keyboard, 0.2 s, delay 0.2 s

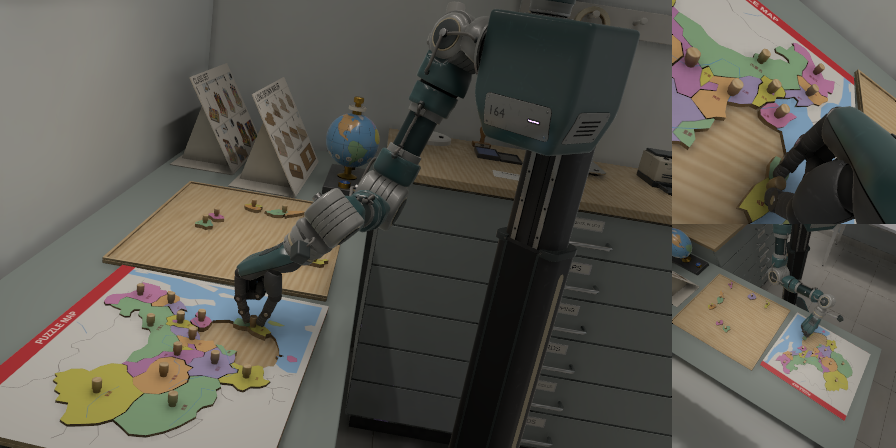R -61 528 981, -1 100 0, -96 -1 26, 2, tips 15 34 124, 16 58 126, 7 45 64, -10 42 58, -22 41 52. Base. Camera 564, 5 33 94, 99 -14 0

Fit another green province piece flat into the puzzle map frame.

> r3 z4 thumb 0 -2 0 index 0 2 0
